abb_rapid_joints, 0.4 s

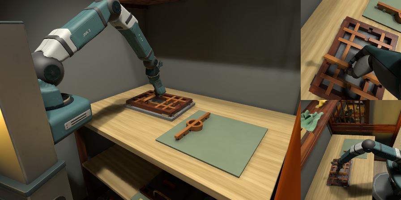R joints 14 51 89 23 109, 685 -127 61, 54 45 -71, -25 -72 -65, 2, tips 16 35 123, 16 59 125, 7 45 63. Torso joints 654. Base. Camera -347 -526 452, 86 37 -36, 38 -92 -3
MoveAbsJ [13.9,50.7,88.9,23.3,108.6], vmax, fine, tool0;
g_MoveTo 1.7;
Set_thumb [16.2,35.1,123.2];
Set_index [16.4,58.7,124.7];
Set_middle [6.9,44.9,62.8];
Set_torso [653.8];
Set_base [0.0,0.0,0.0];

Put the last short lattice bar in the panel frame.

MoveAbsJ [14.1,50.4,89.0,24.2,107.2], vmax, fine, tool0;
g_MoveTo 0.0;
Set_thumb [18.1,48.1,119.0];
Set_index [18.4,44.7,119.6];
Set_middle [6.9,45.0,62.8];
Set_base [0.2,0.0,0.0];
